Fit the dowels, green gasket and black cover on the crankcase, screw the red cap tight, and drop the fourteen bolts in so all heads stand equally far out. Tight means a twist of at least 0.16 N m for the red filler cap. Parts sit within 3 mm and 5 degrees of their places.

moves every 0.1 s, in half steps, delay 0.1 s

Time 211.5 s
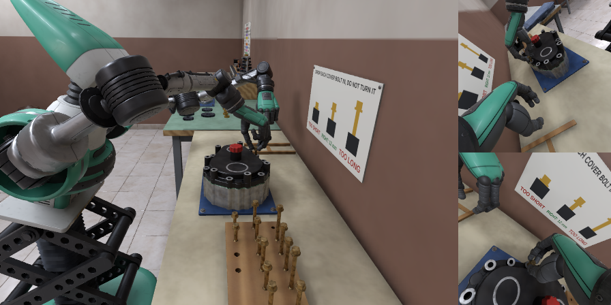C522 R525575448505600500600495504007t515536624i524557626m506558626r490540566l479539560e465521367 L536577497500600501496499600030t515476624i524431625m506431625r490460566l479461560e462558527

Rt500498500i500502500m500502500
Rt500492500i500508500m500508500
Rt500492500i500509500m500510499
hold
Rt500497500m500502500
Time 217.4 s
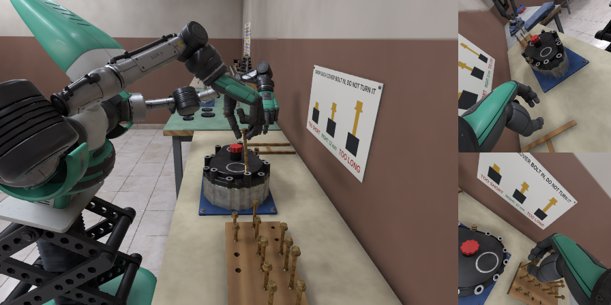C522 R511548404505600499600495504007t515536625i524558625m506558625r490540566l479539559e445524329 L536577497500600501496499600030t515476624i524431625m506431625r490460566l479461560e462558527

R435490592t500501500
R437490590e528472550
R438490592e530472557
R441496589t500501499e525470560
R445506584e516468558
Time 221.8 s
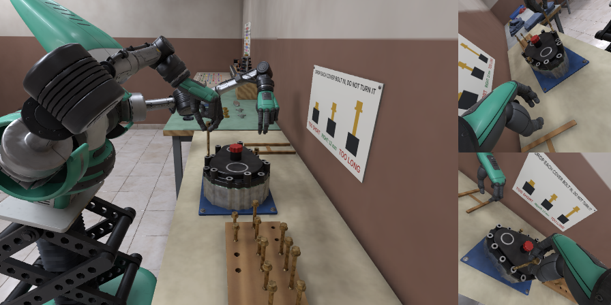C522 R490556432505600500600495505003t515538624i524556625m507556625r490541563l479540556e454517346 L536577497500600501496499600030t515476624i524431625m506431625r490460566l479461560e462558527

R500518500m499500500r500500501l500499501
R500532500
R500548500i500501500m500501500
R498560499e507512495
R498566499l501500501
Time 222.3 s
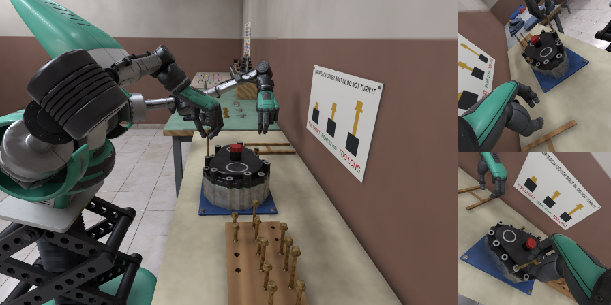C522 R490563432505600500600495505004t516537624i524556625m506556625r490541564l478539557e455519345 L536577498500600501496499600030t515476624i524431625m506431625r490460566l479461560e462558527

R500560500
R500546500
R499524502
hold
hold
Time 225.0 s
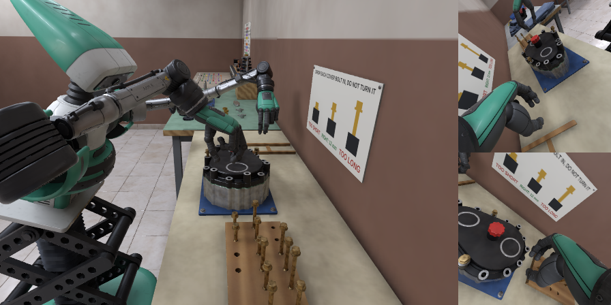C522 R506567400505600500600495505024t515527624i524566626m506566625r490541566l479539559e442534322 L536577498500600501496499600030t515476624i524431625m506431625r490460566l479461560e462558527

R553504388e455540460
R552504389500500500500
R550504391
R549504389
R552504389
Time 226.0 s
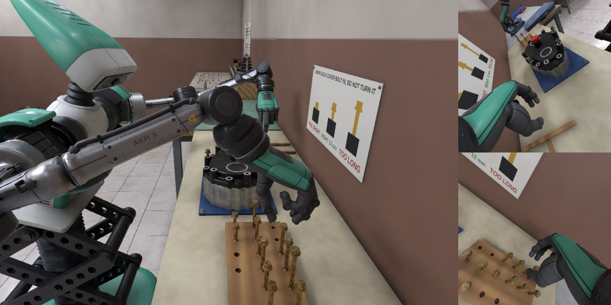C522 R532570345504600501600496505024t515527624i524566626m506566625r490541566l479539559e430546312 L536577497500600501496499600030t515476624i524431625m506431625r490460566l479461560e462558527

R516568466
R505566488
R500544500
R499520502
R499504502
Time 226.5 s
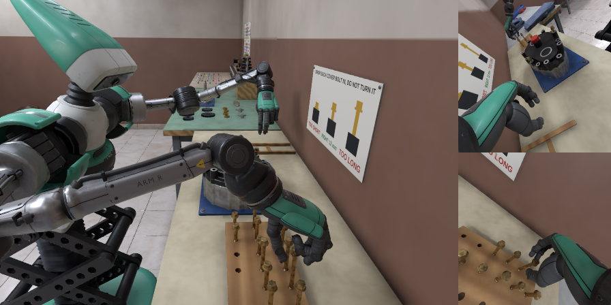C522 R534583341505600500600495505024t515527624i524566626m506566625r490541566l479539559e429550311 L536577497500600501496499600030t515476624i524431625m506431625r490460566l479461560e462558527

hold
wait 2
Rt500505500i500493500m500495500
hold
Rt500505500i500493499m500495500
Rt500504500i500496499m500495500
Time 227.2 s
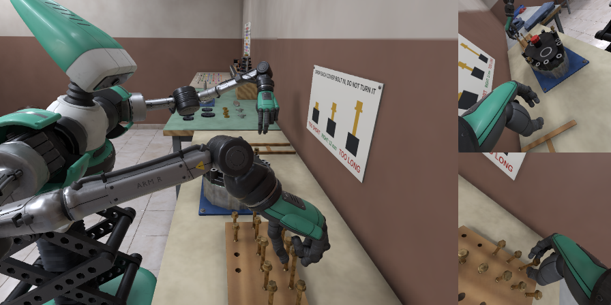C522 R534583341505600500600495505014t515532624i524560626m506561625r490541566l479539559e429550311 L536577497500600501496499600030t515476624i524431625m506431625r490460566l479461560e462558527

R498500499t500504500
Rt500502500i499499500m500499500
Rt500506498i499496499m500498499r500500498l500500499
Rt500501500i499500500m500499500r500499500l501500500
Rt500504499i500499500m500497499r499500500
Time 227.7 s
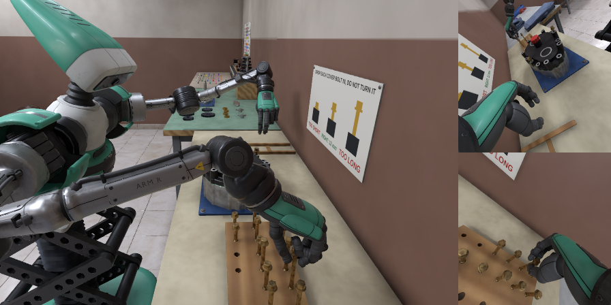C522 R534583341505600500600495505004t515538623i523556625m506557625r490540565l479539559e428550311 L536577497500600501496499600030t515476624i524431625m506431625r490460566l479461560e462558527

Rt500507498i500498499m500496498r500500498l500501498
R500498500t500499500i500501500m500500501r500500501l500500501
Rt499497501m500502501l500500501
Rt500496501i500502501
Rt500498501
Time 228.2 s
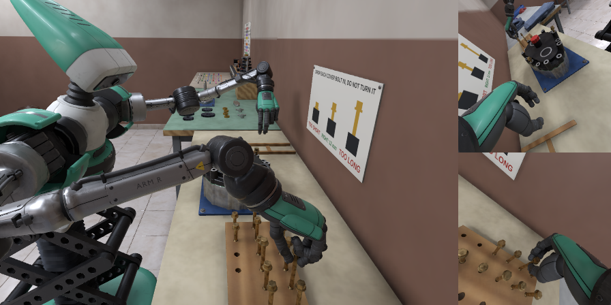C522 R534583341505600500600495505006t515537624i523557625m506557625r490540566l479539560e429550311 L536577497500600501496499600030t515476624i524431625m506431625r490460566l479461560e462558527

hold
R500494500i500499500
R499472502
R499444502
R500418500
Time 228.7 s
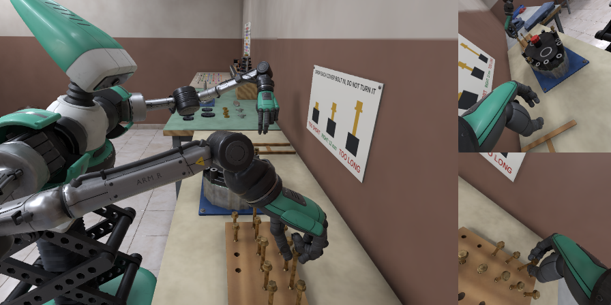C522 R534578341505600500600495505007t515536625i523557625m506558625r490540566l479539560e429549311 L536577497500600501496499600030t515476624i524431625m506431625r490460566l479461560e462558527

R500404500e515466513
R498392509t500501500
R493392523
R485414555
R480442585
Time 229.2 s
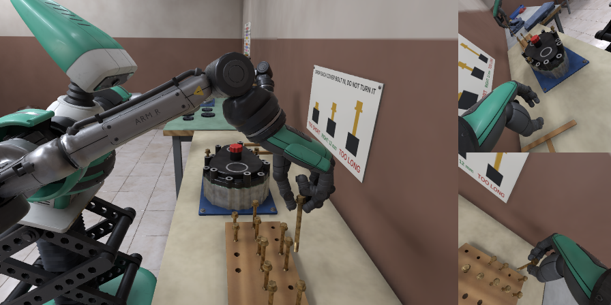C522 R533554345505600500600495505007t515536625i523557625m506558625r490540566l479539560e434541315 L536577497500600501496499600030t515476624i524431625m506431625r490460566l479461560e462558527

R476468606
R474482611e519472518
R473490613e519470521
R473490613t500501499e522470524
R471492615e529470530
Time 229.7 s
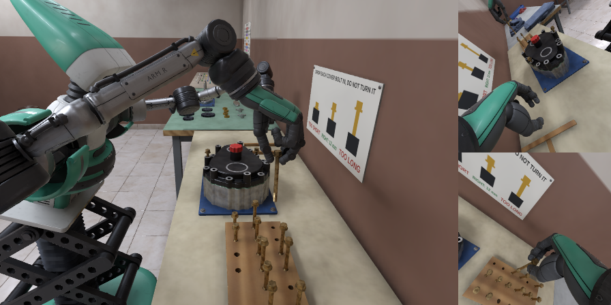C522 R526549373505600500600495505006t515536625i523557625m506558625r490540566l479539560e439534320 L536577497500600501496499600030t515476624i524431625m506431625r490460566l479461560e462558527

R473490613e531464537
R471490615
R473490613
R475496607
R478508594e528472545
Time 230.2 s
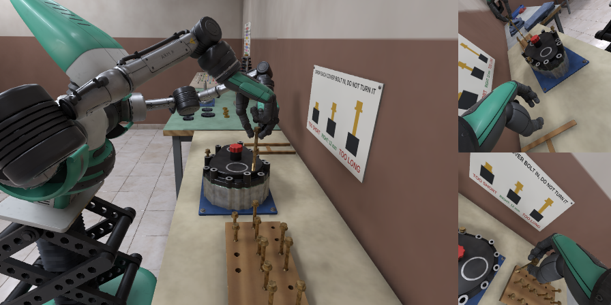C522 R519547401505600500600495505006t515536624i523557625m506558625r490540566l479539560e448526331 L536577498500600501496499600030t515476624i524431625m506431625r490460566l479461560e462558527

R484526560
R492536525t500500501
R499530502
hold
hold
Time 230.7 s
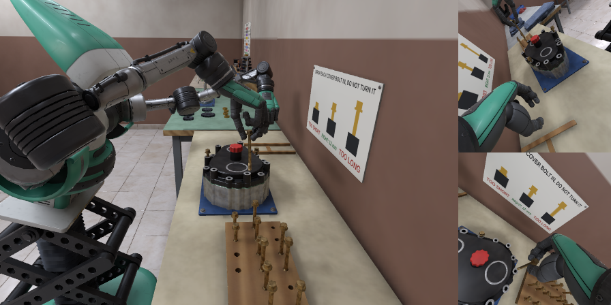C522 R517553408505600500600495505007t515536625i523557625m506558625r490540566l479539560e450525334 L536577497500600501496499600030t515476624i524431625m506431625r490460566l479461560e462558527

hold
hold
hold
R496502499
R493504499t500500499
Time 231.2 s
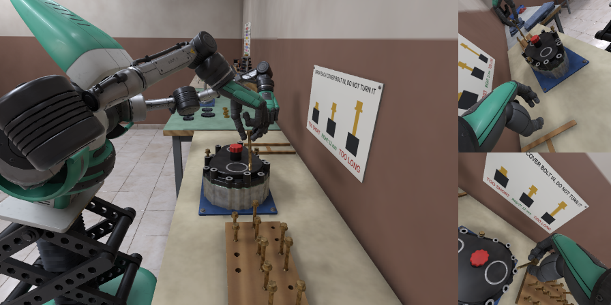C522 R517553409504600500600496505007t515536625i523557625m506558625r490540566l479539560e450525333 L536577497500600501496499600030t515476624i524431625m506431625r490460566l479461560e462558527

R492506501
R493506502
hold
hold
R498498499
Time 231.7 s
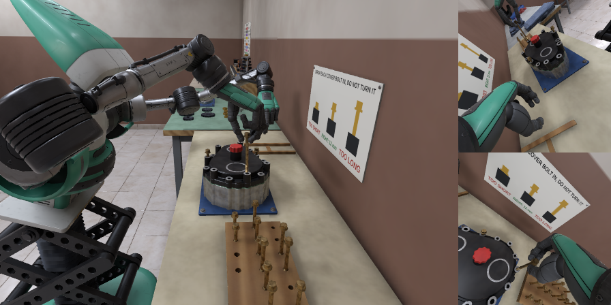C522 R516555409504600500600496505007t515536624i523557625m506558625r490540566l479539560e450526333 L536577497500600501496499600030t515476624i524431625m506431625r490460566l479461560e462558527

hold
hold
hold
R498500499
hold
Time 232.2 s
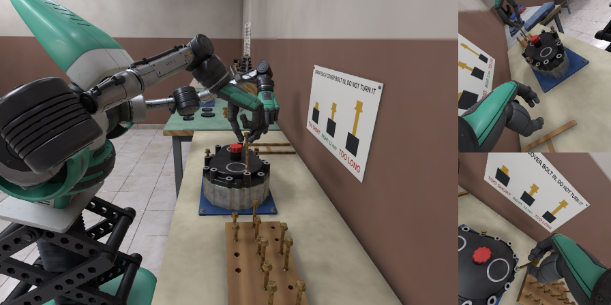C522 R516554409504600500600496505007t515536624i523557625m506558625r490540566l479539560e450526333 L536577497500600501496499600030t515476624i524431625m506431625r490460566l479461560e462558527

R498502499
R498506499
R500512500
R500518500
R500532500
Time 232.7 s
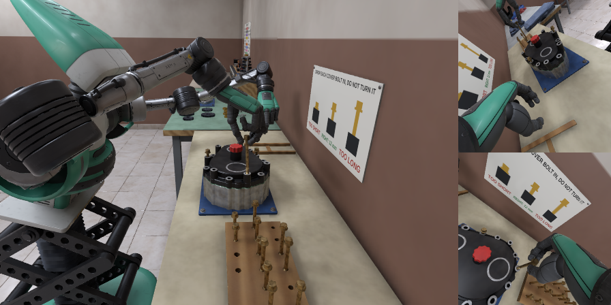C522 R516557408504600500600496505007t515536624i523557625m506558625r490540566l479539560e450527332 L536577497500600501496499600030t515476624i524431625m506431625r490460566l479461560e462558527

R498548499
R498560499e501516490
R500564500e502514494
R499556502t500501500
R497546500
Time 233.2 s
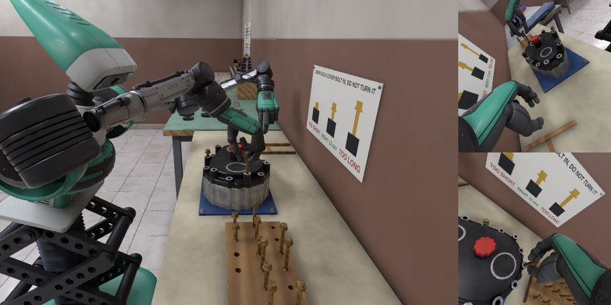C522 R516571408504600500600496505007t515536624i524557626m506558625r490540566l479539560e450531330 L536577497500600501496499600030t515476624i524431625m506431625r490460566l479461560e462558527

R498524499
R500508500
hold
R499498502
hold
